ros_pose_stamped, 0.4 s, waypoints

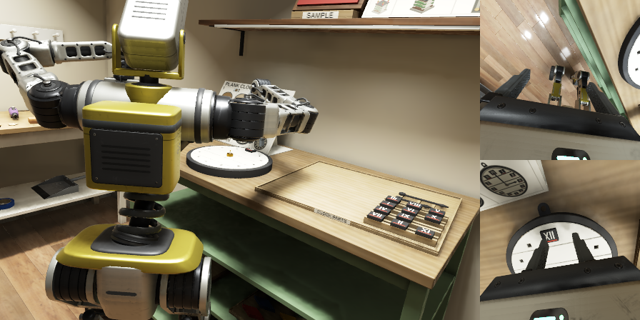R 551 -283 75, 1 0 -100, -68 -73 -1, 47. L 360 163 171, 0 0 -100, 0 -100 0, 110. Base. Camera -744 -204 388, 96 -2 -29, 1 -100 8
right_pose: {position: {x: 0.5509, y: -0.2830, z: 0.0754}, orientation: {x: -0.930, y: 0.367, z: -0.003, w: 0.002}}
right_gripper: {position: 0.0468}
left_pose: {position: {x: 0.3601, y: 0.1626, z: 0.1710}, orientation: {x: 1.000, y: 0.001, z: 0.000, w: 0.001}}
left_gripper: {position: 0.1100}
base: {forward: 0.0000, left: 0.0000, turn_left: 0.000}

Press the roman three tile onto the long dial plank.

right_pose: {position: {x: 0.4478, y: -0.3838, z: 0.0793}, orientation: {x: -0.934, y: 0.357, z: 0.000, w: 0.001}}
left_pose: {position: {x: 0.3600, y: 0.1624, z: 0.1711}, orientation: {x: 1.000, y: 0.001, z: 0.000, w: 0.000}}
